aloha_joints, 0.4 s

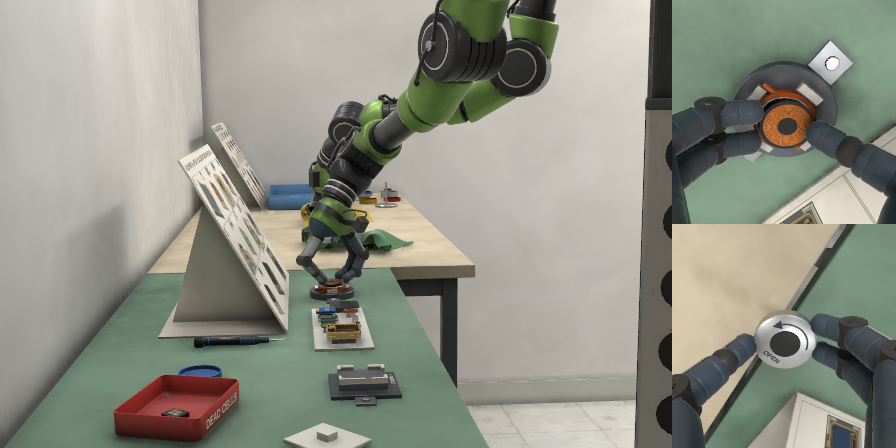R joints 0 6 74 -26 -47 -137, 545 -258 71, -1 1 -100, -86 51 2, 39, tips 0 -29 145, 12 27 146, -12 27 146. L joints -42 19 47 -41 -77 -67, 456 -26 23, 0 0 -100, 55 84 0, 28, tips 0 23 129, 12 -21 130, -12 -22 130. Torso joints 843. Base. Camera -64 1394 356, 34 -93 -15, -94 -34 -2
[-0.739, 0.325, 0.823, -0.712, -1.346, -1.171, 0.22, 0.000, 0.023, 0.129, 0.012, -0.021, 0.130, -0.012, -0.022, 0.130, 0.002, 0.102, 1.285, -0.453, -0.828, -2.397, 0.31, 0.000, -0.029, 0.145, 0.012, 0.027, 0.146, -0.012, 0.027, 0.146, 0.843, 0.000, 0.000, 0.000]

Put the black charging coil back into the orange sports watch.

[-0.741, 0.318, 0.845, -0.710, -1.357, -1.179, 0.28, 0.000, 0.027, 0.129, 0.012, -0.025, 0.130, -0.012, -0.024, 0.130, 0.002, 0.102, 1.285, -0.453, -0.828, -2.397, 0.19, 0.000, -0.021, 0.144, 0.012, 0.022, 0.145, -0.012, 0.021, 0.145, 0.843, 0.000, 0.000, 0.000]
